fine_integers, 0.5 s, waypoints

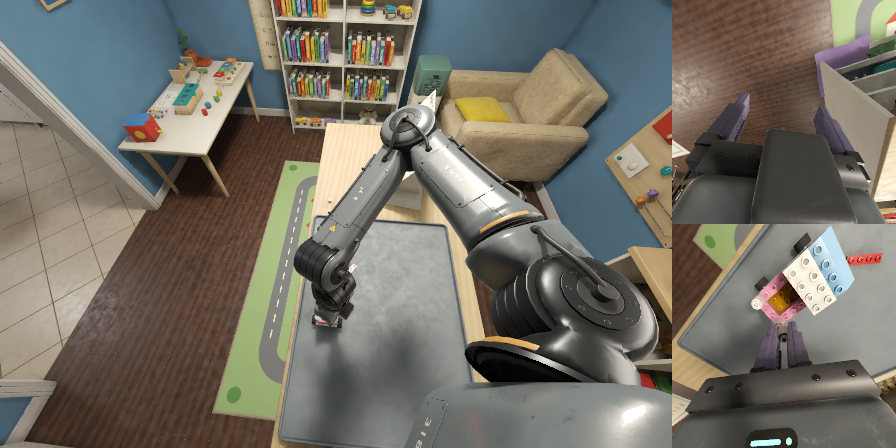R 295 -185 144, 0 0 -100, -2 -100 0, 14. L 207 612 98, 0 0 -100, 0 -100 0, 94. Base. Head -55 58. Camera 200 -56 832, 31 -44 -85, -82 -58 0
29479,-18459,14357,31392,-293,-17,1426,20711,61184,9772,-31402,5,4,9400,0,0,0,-9580,10066

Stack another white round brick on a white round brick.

28945,-17424,13028,31412,-556,3,21,20656,61084,9761,-31417,6,3,9400,-2,-3,0,-9577,10066
